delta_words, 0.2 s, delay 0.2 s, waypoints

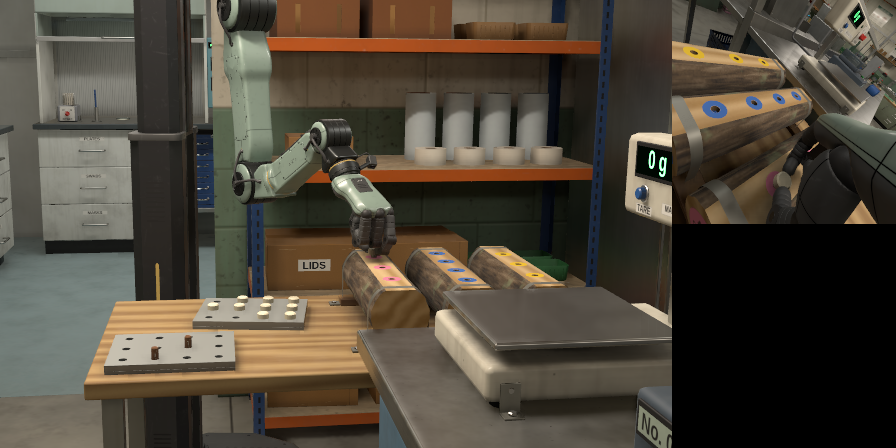R 75 384 1717, 0 100 0, 55 0 -83, 8, tips 22 36 129, 24 73 130, 8 53 78, -13 50 69. Base. Camera 1302, 0 18 98, 100 -1 0

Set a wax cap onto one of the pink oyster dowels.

R down 8 ccw 1 close 4t501502499i501497499m500499501r500500501 B499500500
